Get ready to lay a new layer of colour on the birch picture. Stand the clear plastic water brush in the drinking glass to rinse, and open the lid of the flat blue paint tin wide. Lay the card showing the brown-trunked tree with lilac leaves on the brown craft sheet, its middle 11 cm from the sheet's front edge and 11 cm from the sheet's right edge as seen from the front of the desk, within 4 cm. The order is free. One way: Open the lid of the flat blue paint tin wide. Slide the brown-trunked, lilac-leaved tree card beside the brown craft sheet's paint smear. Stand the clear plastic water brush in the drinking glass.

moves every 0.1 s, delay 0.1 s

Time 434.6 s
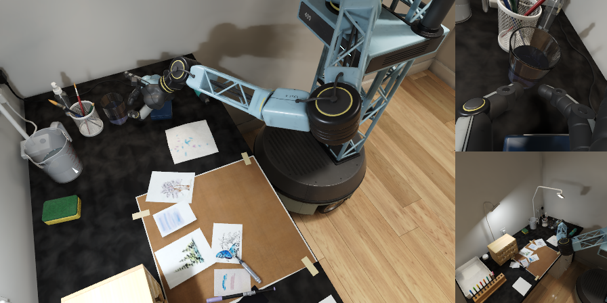C554 R413694436422562507489476596023t500475676i530622659m500522678r470622659e560632367

R523470516493506500500e513495495
R525466517488510501500e513497496
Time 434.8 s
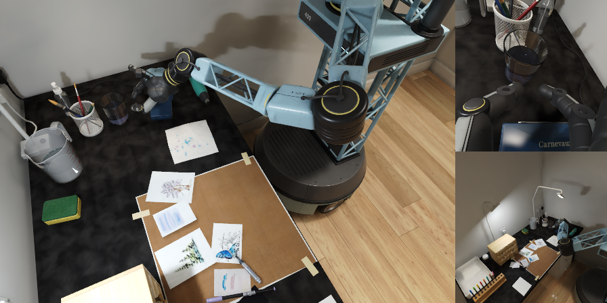C554 R416690438422562507491478597024t500475676i530622659m500522678r470622659e563630366

R525465517482515501500e512492495
R523468516478519501500e508486495
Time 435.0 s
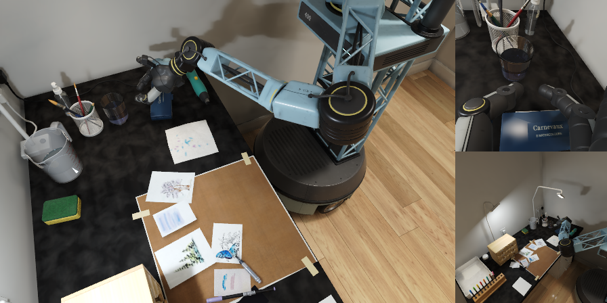C554 R423681443422562507500489599024t500475676i530622659m500523678r470622659e566629365

R521470515476521502500e504466493
R519475513474522503500
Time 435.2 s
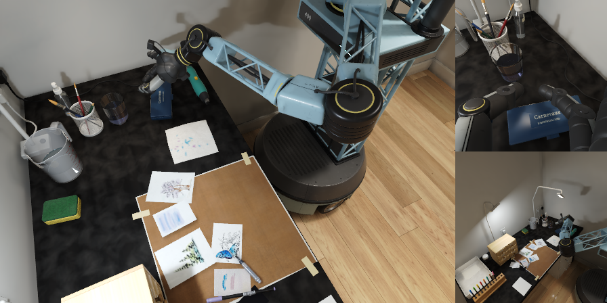C554 R428674446422562508515506599024t500475676i530622659m500523678r470622659e568626364

R517478511473523503500
R515481510473523502500
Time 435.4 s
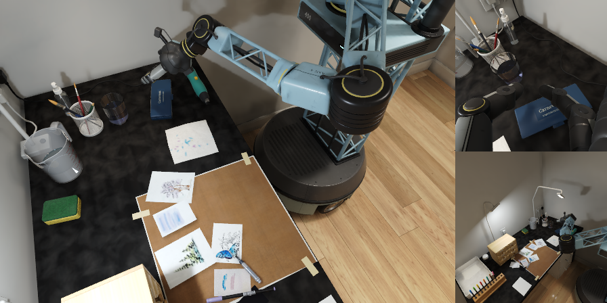C554 R432669449422562508530526592024t500475676i530622659m500523678r470622659e568615362

R514484509473523502500
R513487509472524502500
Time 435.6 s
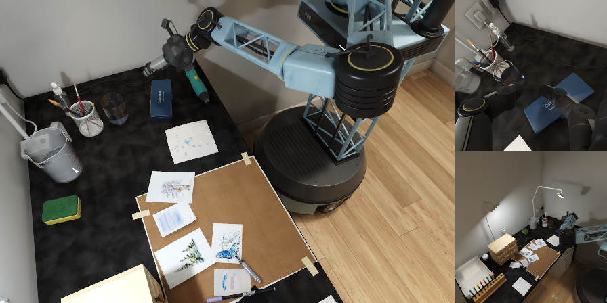C554 R435665451422562509544545578024t500475676i530622659m500523678r470622659e567601362

R512490508470525503500
R509493506468528504500
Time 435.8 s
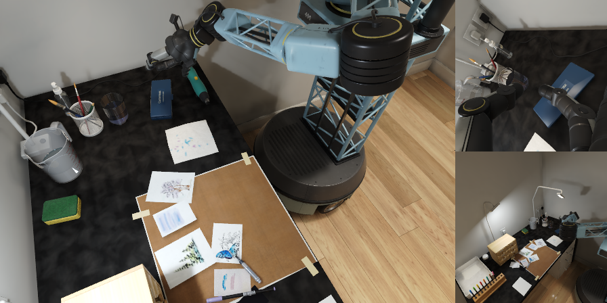C554 R437663452422562509553557563024t500475676i530622659m500523678r470622659e565587363

R508497505466530504500
R506499504464531504500
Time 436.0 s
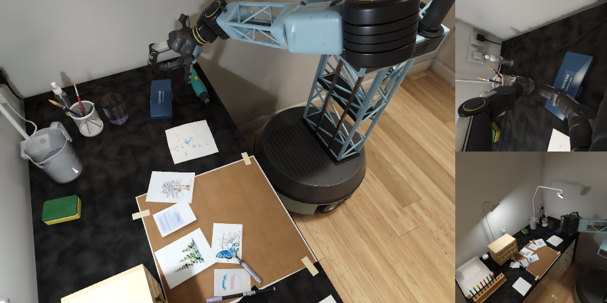C554 R440661454422562510562573528024t500475676i530622659m500523678r470622659e563574366

R504499503462532504500
R503499502461533505500
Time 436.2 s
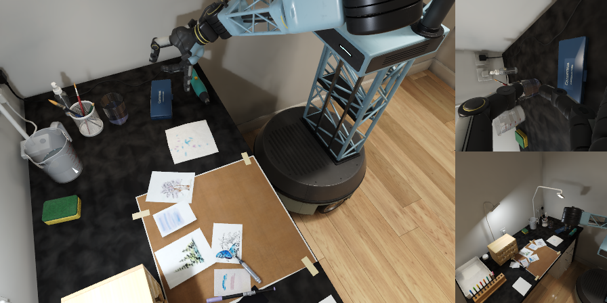C554 R441661455422562511561579492024t500475676i530622659m500523678r470622659e561562371

R504499502460534505500
R504500503460534505500
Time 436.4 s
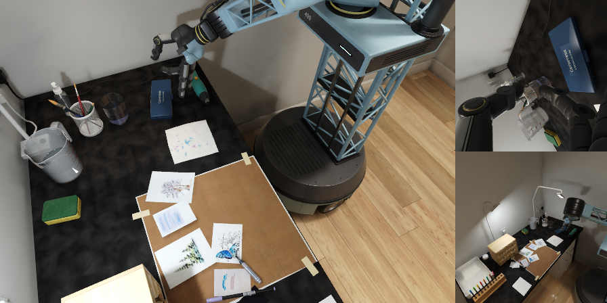C554 R442661455422562512551573454024t500475676i530622659m500523678r470622659e557550377

R504499504460534506500
R505500504460535506500
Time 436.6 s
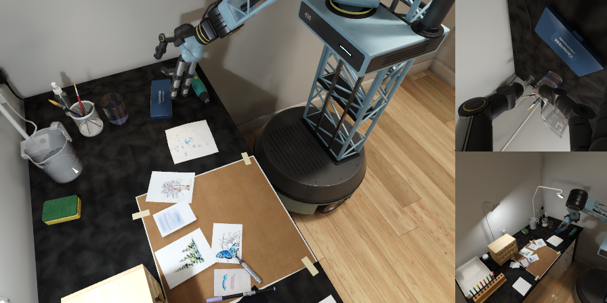C554 R443661456423562513532556424024t500475676i530622659m500523678r470622659e553539384

R506500503460535506500
R506501504460534507500
